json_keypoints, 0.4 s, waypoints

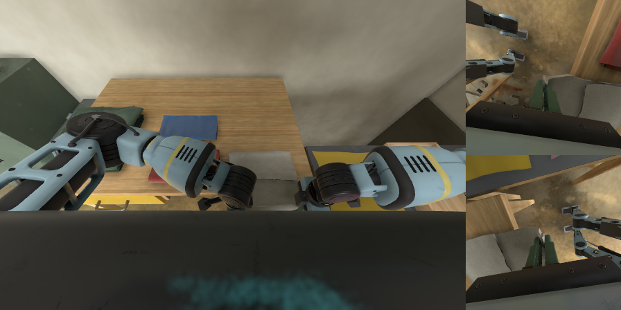R 290 -224 825, 1 0 -100, -100 -1 -1, 7. L 284 -7 823, 1 2 -100, 100 0 1, 6. Base. Head 0 57. Camera 157 0 1351, 54 0 -84, 0 -100 0
{"right": {"points": [288.9, -224.0, 945.4, 303.4, -224.0, 825.5, 276.0, -224.3, 825.3]}, "left": {"points": [282.3, -8.9, 942.8, 296.4, -6.9, 823.0, 270.8, -6.9, 822.7]}, "base": [0.0, 0.0, 0.000], "head": [0.001, 1.001]}

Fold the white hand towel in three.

{"right": {"points": [336.7, -224.2, 976.4, 337.6, -224.1, 855.6, 310.7, -224.4, 858.5]}, "left": {"points": [329.1, -8.7, 974.1, 329.5, -6.8, 853.5, 305.5, -6.7, 855.9]}, "base": [0.7, 0.3, 0.000]}
